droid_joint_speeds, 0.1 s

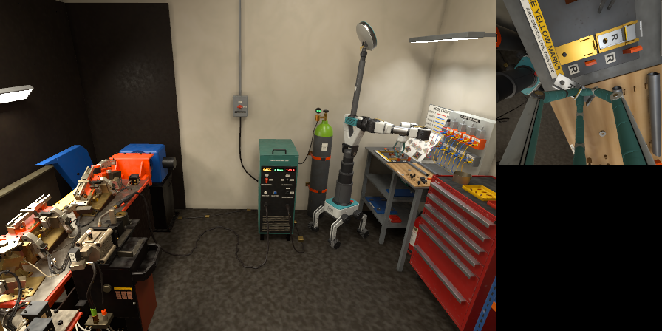R joints 91 71 -93 122 -93 87 -54, 384 -262 929, 0 0 -100, 26 -97 0, 0, tips 0 -8 199, 4 4 199, -4 4 199. Torso joints 361. Base. Camera -2081 -1893 1830, 43 83 -36, 89 -46 0

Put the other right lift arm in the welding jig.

[0.08, -0.40, -0.08, -0.31, 0.04, -0.03, -1.46, 0.91, 0.000, 0.000, 0.000, 0.000, 0.000, 0.000, 0.000, 0.000, 0.000, -0.001, 0.000, 0.000, 0.00]
